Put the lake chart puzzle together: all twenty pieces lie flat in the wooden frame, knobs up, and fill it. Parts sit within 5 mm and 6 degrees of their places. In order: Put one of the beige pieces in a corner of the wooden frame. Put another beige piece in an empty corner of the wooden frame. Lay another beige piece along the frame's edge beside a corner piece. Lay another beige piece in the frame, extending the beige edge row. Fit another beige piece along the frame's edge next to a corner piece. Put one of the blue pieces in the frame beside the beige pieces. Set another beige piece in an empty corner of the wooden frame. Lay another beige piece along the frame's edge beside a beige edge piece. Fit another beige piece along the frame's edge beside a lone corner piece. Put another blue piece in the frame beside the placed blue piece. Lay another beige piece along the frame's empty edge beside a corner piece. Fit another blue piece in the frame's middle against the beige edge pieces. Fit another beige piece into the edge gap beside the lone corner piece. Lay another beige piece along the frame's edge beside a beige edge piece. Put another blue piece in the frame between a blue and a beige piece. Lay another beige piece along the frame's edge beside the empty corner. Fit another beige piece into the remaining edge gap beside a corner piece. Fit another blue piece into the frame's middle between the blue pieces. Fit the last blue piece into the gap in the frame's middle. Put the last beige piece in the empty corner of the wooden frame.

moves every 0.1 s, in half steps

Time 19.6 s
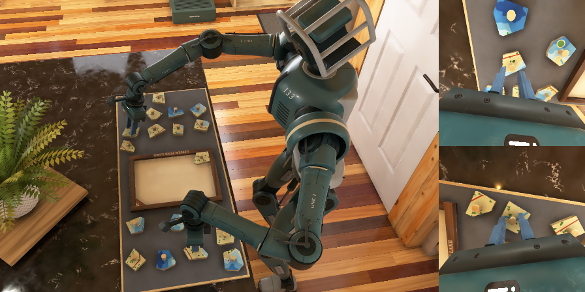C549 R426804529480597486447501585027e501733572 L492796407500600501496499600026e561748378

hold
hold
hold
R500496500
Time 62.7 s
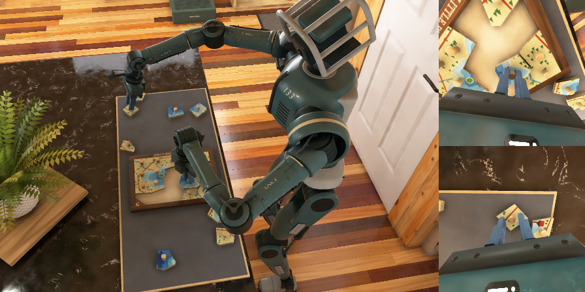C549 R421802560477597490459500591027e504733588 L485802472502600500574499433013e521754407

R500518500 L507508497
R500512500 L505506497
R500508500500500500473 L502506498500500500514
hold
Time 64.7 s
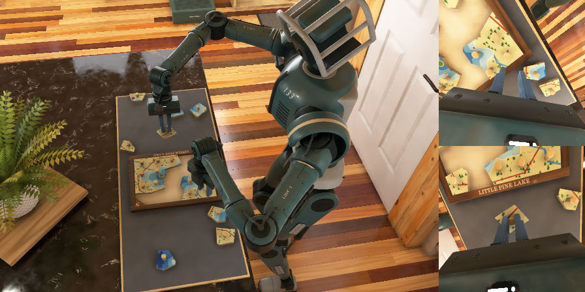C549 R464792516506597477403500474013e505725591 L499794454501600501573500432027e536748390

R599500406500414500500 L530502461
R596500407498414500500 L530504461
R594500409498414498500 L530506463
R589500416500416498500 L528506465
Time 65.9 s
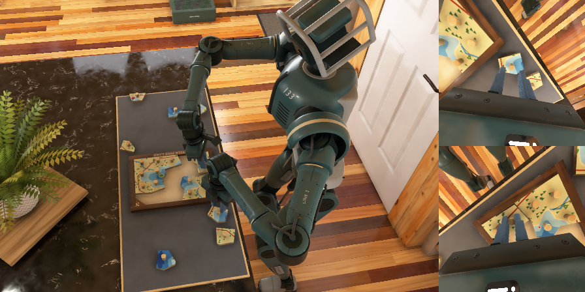C549 R498798485524597495481500402013e501731561 L510796441500600501573501432027e554743379

hold
R500502500500500502500 L500514500498502500500
R500508500499502504500 L500528500
R500514500 L498532500
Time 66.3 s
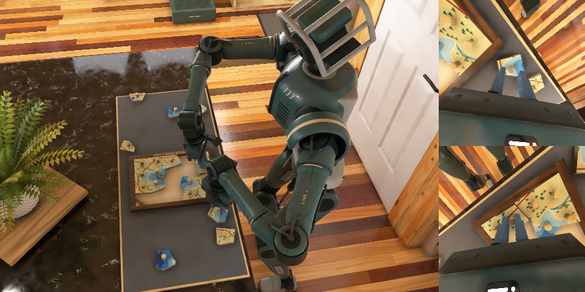C549 R498799485522597495480499402013e501731561 L510799441501600500573500431027e553744380

R500516500 L498530500500500502500
R502512500 L500526500
R504508501 L500520500
R504506501 L500512500
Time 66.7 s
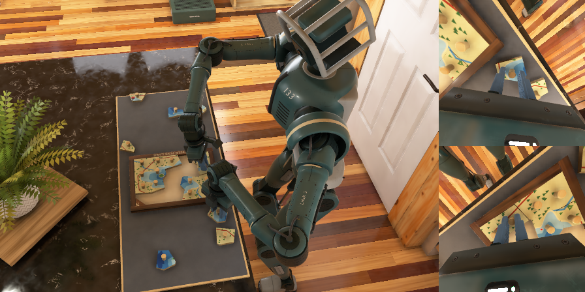C549 R498802485522597494480499402013e501733561 L509804441500600500573500431027e554746380

R502506500500500500514 L500508500500500500473
R500504500
hold
hold
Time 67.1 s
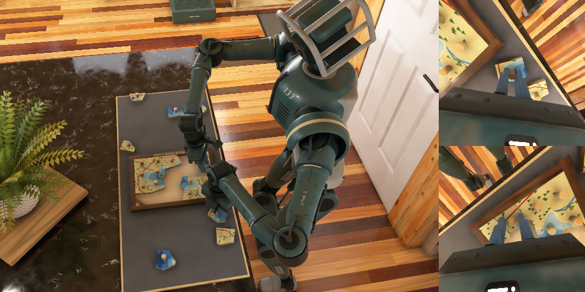C549 R498802485522597494480499402027e501733561 L509805441500600500573500431013e554746380

hold
hold
R500496500 L500496500
R500480500 L500474500
R500462502 L500450502500498500500
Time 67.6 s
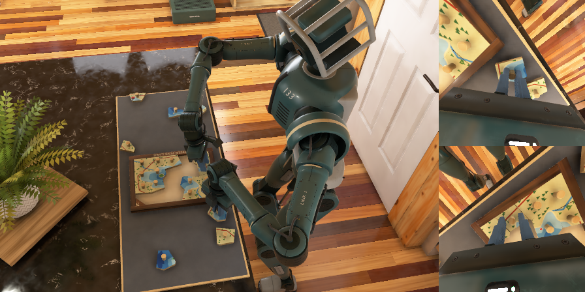C549 R498799485522597494480499402027e501732561 L509801441500600500573500431013e554746380

R498460518500500502500 L493446505500484500500
R495468536501500504500 L484456509500466500500
R492478562503500505500 L470472516500442500500
R489488582503500507500 L459486522500424500500
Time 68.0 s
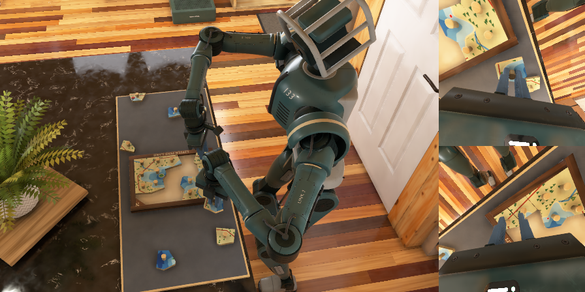C549 R497793495518598495480499402027e501727569 L505793443500600500591500458013e549745381

R488496598502502509500 L447494530500410500500
R488500608502502509500 L438498534500402500500e439514537
R487500612503500507500 L436500536500400502500
R488500610503500507500e532484592 L436500534500400502500
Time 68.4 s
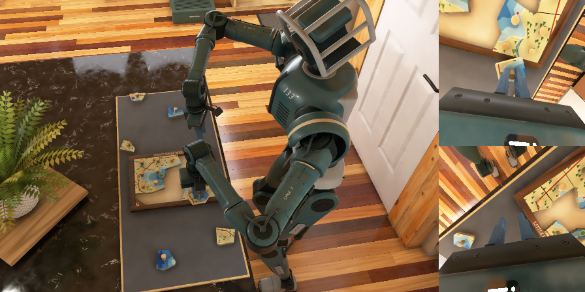C549 R494793518512599496479499402027e505724590 L492793451501600500596499529013e537748389

R488502610502502509500 L436500534500400502500
R488502610502502509500 L438498534500400502500
R487504612504500509500 L443498531500402502500
R488504610504500509500 L449502528500408502500
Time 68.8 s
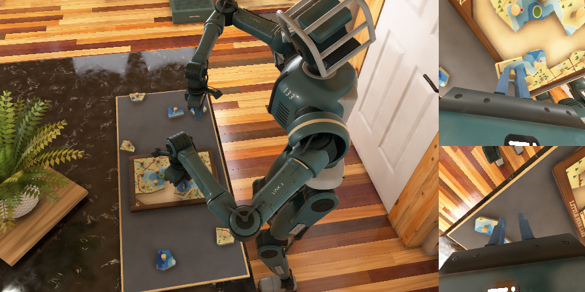C549 R491794542505600498478499402027e515723610 L479793458501600501551499586013e526752399

R490504600503502507500 L461508521500424502500
R490506590503502507500e552502557 L472514515502444502500
R492506568503500505500e541496541 L484526507502468500500
R495504546503500505500 L493536503500486500500
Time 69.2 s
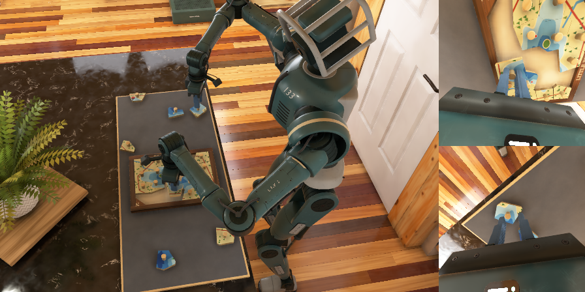C549 R489795560500600499478499403027e526723623 L473797461501600501518499598013e522754404

R497502524 L498526500
L500508500
hold
hold
